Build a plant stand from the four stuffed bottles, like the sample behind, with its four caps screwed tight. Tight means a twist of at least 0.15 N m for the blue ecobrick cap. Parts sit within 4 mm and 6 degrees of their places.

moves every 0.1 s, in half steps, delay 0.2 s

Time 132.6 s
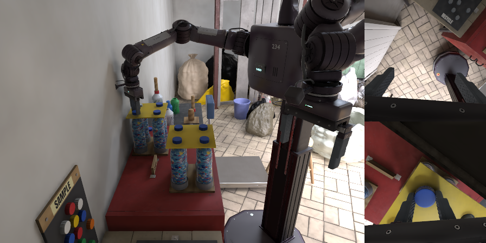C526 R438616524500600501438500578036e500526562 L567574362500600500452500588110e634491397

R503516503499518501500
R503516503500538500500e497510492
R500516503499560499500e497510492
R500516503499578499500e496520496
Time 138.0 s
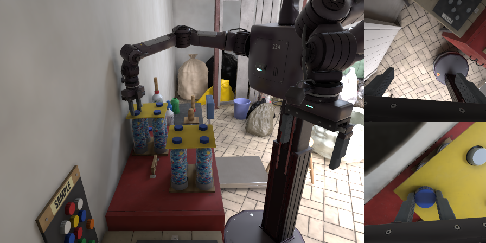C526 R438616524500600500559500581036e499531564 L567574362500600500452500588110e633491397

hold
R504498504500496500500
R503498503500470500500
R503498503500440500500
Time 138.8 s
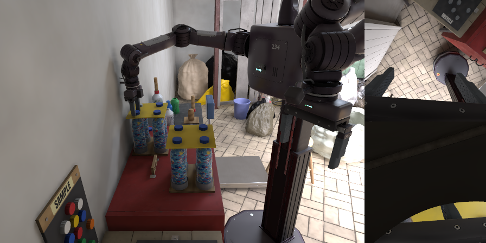C526 R438616524500600500503500600048e499529564 L566574362500600500452500588110e634490397

R503498503500414500500
R503498503500434500474e501486484
R503500503500464500500
hold
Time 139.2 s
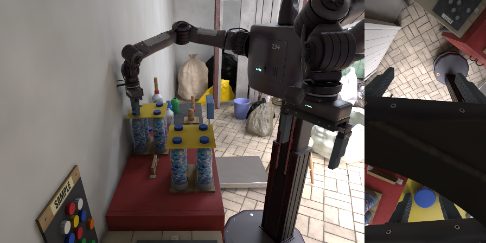C526 R438616524500600500439500580048e500526563 L567574362500600500452500588110e634491397

hold
R503500503500500500500
hold
hold
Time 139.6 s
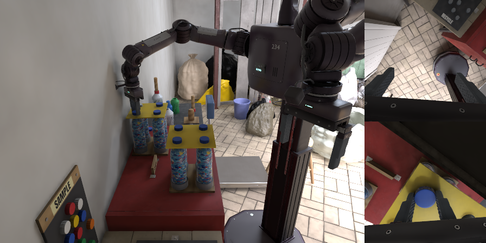C526 R438616524500600500438500578036e500525562 L567574362500600500452500588110e634491397

R503506503
R503514503500504500500
R503514503500518500500
R503514503500538500500
R501516501499560499500
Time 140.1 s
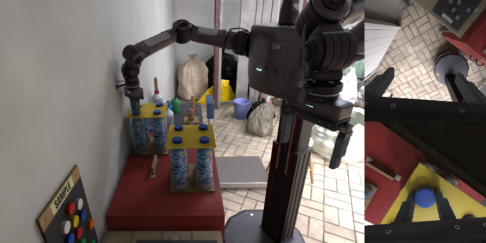C526 R438616524500600500443499582036e500526562 L567574362500600500452499588110e634491397

R502516504499578499500
R502516504500586500500
R502516504500588500500
R502516504500588500500e497518497
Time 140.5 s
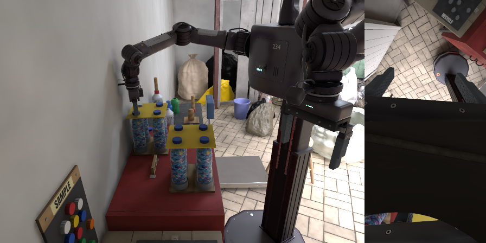C526 R438616524500600500501500600036e499529563 L567574362500600500452499588110e633491397

R502516504500584500500e499514499
R502516504500568500500
R502516504500548500500
R502516504500526500500
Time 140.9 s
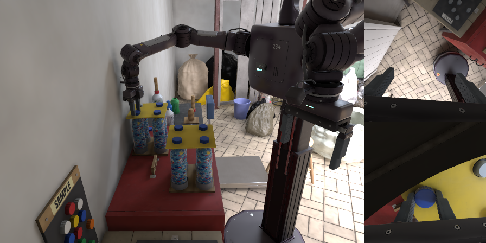C526 R438616524500600500549500587036e499531563 L567574362500600500452499588110e633491397

hold
hold
R503508506
R503502506500500500512
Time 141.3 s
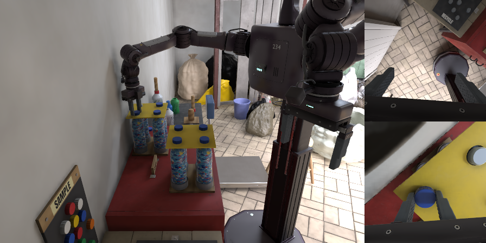C526 R438616524500600500559500581036e499532563 L567574362500600500452499588110e633491397

R502500504
hold
hold
hold
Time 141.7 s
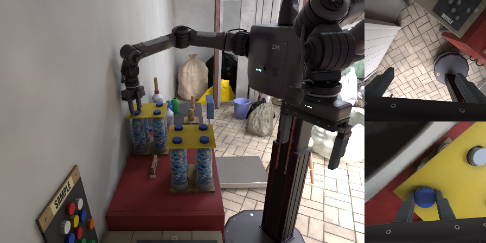C526 R438616524500600500559500581044e499532564 L566574362500600500452500588110e634491397

hold
R504498501500496500500
R504498501500470500500
R503500503500440500500
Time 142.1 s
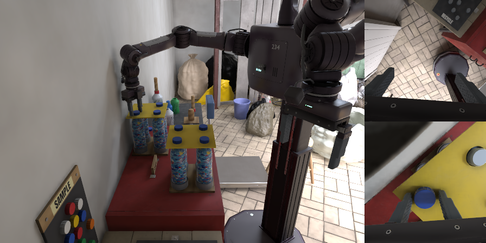C526 R438617524500600500556499583048e499532564 L566574362500600500452500588110e634491397

R503500503500416500500
R501498501499402501500e499484486
R503498500500396500500
R504498501500398500500
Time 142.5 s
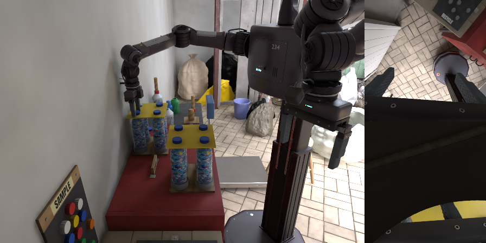C526 R438617524500600500503500600048e499529564 L566574362500600500452500588110e634491397

R504498501500414500500
R503498503500436500474
R501500501500464500500
R503500503
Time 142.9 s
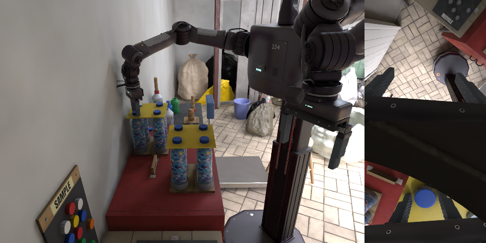C526 R438616524500600500442500582048e500527563 L567574362500600500452500588110e634491397

hold
hold
hold
R503500503
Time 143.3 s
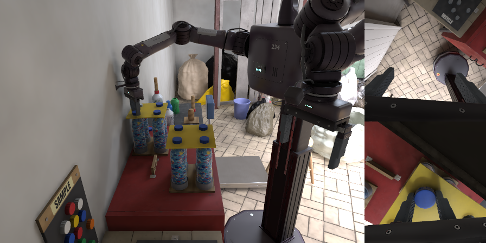C526 R438617524500600500438500579036e500527563 L566574362500600500452500588110e634491397

R503506503
R503512503500504500500e497506486
R503514503500524500500e497508489
R503514503500548500500e497514494
R503514503500578500500e496522496
R503514503500600500500e496526499
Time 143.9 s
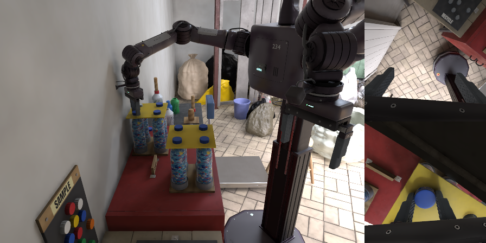C526 R438617524500600500454500589036e499527562 L567574362500600500452499588110e634491397

R502514504500610500500e497522500
R502514504500608500500
R503514503500588500500
R503514503500562500500
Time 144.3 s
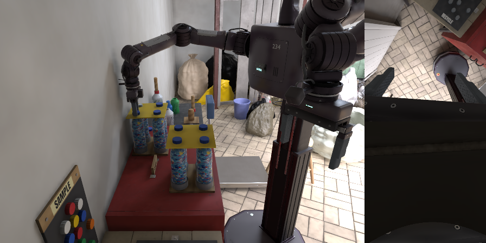C526 R438617524500600500529500596036e499531563 L567574362500600500452500588110e633490397

R504514504500532500500
R504514504500512500500
hold
hold
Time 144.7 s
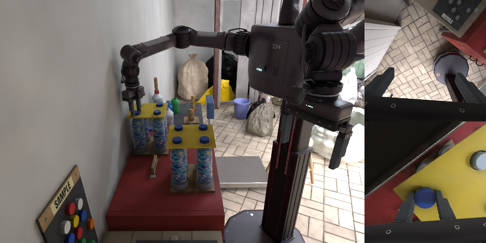C526 R438617524500600500554500584036e499532564 L567574362500600500452500588110e633490397

R503508503
R503502503500502500511
R503500503
hold
hold
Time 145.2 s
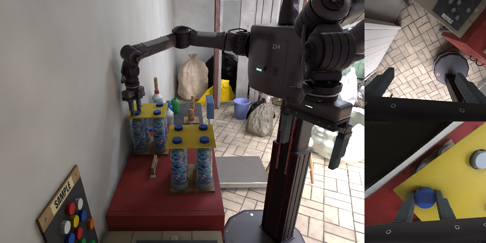C526 R438617524500600500554500584036e499532564 L566574362500600500452500588110e634491397

hold
hold
R503496503
R503484503
R504470504
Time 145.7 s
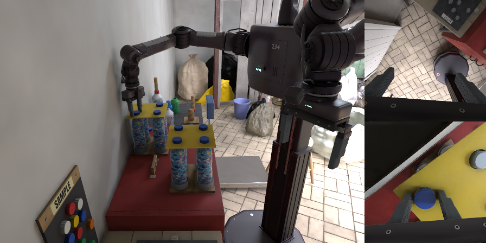C526 R438616524500600500555500584047e499532564 L567574362500600500452500588110e634490397

R508458512500496500500e504474501
R510454528500490500500e509462511
R517458559500482500500
R525468588500476500503
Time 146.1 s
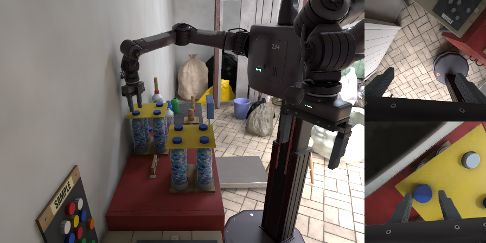C526 R439608528500600500550500586047e501526567 L566574362500600500452500588110e634491397

R526482611499470499500
R525494621499464499500
R522506621500462500500
R518516617501464499500
